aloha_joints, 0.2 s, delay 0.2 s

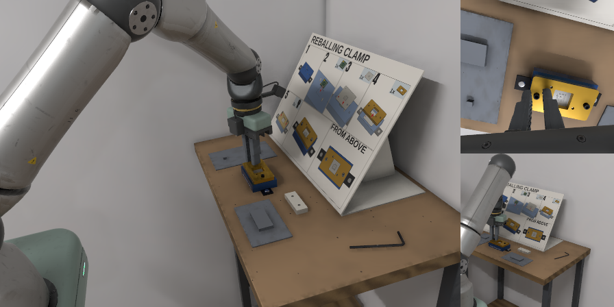R joints -5 44 37 90 -31 56 -147, 537 280 43, 1 -1 -100, 32 -95 1, 13. Torso joints 489. Camera 332 -482 482, 17 86 -47, 96 -25 -11
[-0.083, 0.769, 0.643, 1.577, -0.536, 0.976, -2.572, 0.12, 0.489]

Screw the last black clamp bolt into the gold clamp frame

[-0.033, 0.800, 0.729, 1.576, -0.612, 1.005, -2.915, 0.00, 0.489]
